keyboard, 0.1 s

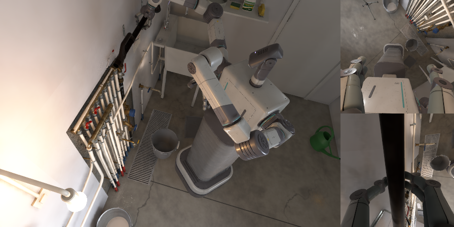R -115 867 1276, -40 91 8, 88 41 -24, 25, tips 0 -24 145, 12 18 146, -12 18 146. L 209 790 640, 0 100 0, -50 0 87, 126, tips 0 75 145, 12 -74 147, -12 -74 147. Camera 2225, 8 83 55, 100 -9 0

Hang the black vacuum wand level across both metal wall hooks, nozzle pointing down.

R> f3 x14
